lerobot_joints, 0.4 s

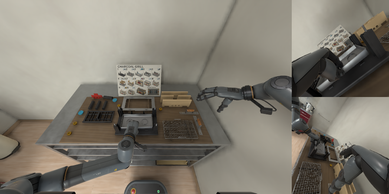R joints -17 80 23 117 124 -60 -49, 469 -334 303, 15 26 -95, 48 82 30, 96, tips 17 -13 122, 29 106 123, 6 107 125, -18 107 121. L joints 10 44 -70 114 -42 -63 93, 454 66 70, 44 -3 -90, -90 6 -44, 0, tips 17 -40 122, 24 -54 125, 6 -53 123, -14 -43 56. Torso joints 775. Base. Head 0 45. Camera 132 0 693, 71 0 -71, 0 -100 0
{"right_j1.pos": -17.3, "right_j2.pos": 80.0, "right_j3.pos": 23.4, "right_j4.pos": 116.7, "right_j5.pos": 124.0, "right_j6.pos": -60.3, "right_j7.pos": -49.2, "right_grip.pos": 100, "right_thumb_x.pos": 16.8, "right_thumb_y.pos": -12.7, "right_thumb_z.pos": 121.9, "right_index_x.pos": 29.1, "right_index_y.pos": 106.0, "right_index_z.pos": 123.5, "right_middle_x.pos": 5.6, "right_middle_y.pos": 107.0, "right_middle_z.pos": 124.6, "right_ring_x.pos": -18.0, "right_ring_y.pos": 106.8, "right_ring_z.pos": 121.1, "left_j1.pos": 10.0, "left_j2.pos": 43.6, "left_j3.pos": -69.5, "left_j4.pos": 113.7, "left_j5.pos": -42.5, "left_j6.pos": -63.2, "left_j7.pos": 92.9, "left_grip.pos": 0, "left_thumb_x.pos": 17.0, "left_thumb_y.pos": -39.9, "left_thumb_z.pos": 122.3, "left_index_x.pos": 24.1, "left_index_y.pos": -53.5, "left_index_z.pos": 124.6, "left_middle_x.pos": 5.6, "left_middle_y.pos": -53.0, "left_middle_z.pos": 123.4, "left_ring_x.pos": -13.6, "left_ring_y.pos": -43.1, "left_ring_z.pos": 56.3, "t1.pos": 775.4, "forward.pos": 0.0, "left.pos": 0.0, "turn_left.pos": 0.0, "pan.pos": 0.1, "tilt.pos": 45.1}

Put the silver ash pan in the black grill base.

{"right_j1.pos": -17.5, "right_j2.pos": 80.0, "right_j3.pos": 23.6, "right_j4.pos": 116.8, "right_j5.pos": 124.0, "right_j6.pos": -60.3, "right_j7.pos": -49.3, "right_grip.pos": 100, "right_thumb_x.pos": 16.8, "right_thumb_y.pos": -12.7, "right_thumb_z.pos": 121.9, "right_index_x.pos": 29.1, "right_index_y.pos": 105.9, "right_index_z.pos": 123.5, "right_middle_x.pos": 5.6, "right_middle_y.pos": 107.0, "right_middle_z.pos": 124.6, "right_ring_x.pos": -18.0, "right_ring_y.pos": 106.8, "right_ring_z.pos": 121.1, "left_j1.pos": 10.1, "left_j2.pos": 43.6, "left_j3.pos": -69.7, "left_j4.pos": 112.9, "left_j5.pos": -42.8, "left_j6.pos": -62.6, "left_j7.pos": 92.9, "left_grip.pos": 0, "left_thumb_x.pos": 21.7, "left_thumb_y.pos": -67.6, "left_thumb_z.pos": 108.7, "left_index_x.pos": 22.1, "left_index_y.pos": -33.6, "left_index_z.pos": 114.6, "left_middle_x.pos": 5.6, "left_middle_y.pos": -35.1, "left_middle_z.pos": 111.4, "left_ring_x.pos": -13.5, "left_ring_y.pos": -43.2, "left_ring_z.pos": 56.3, "t1.pos": 775.5, "forward.pos": 0.1, "left.pos": 0.0, "turn_left.pos": 0.0, "pan.pos": 0.1, "tilt.pos": 45.2}
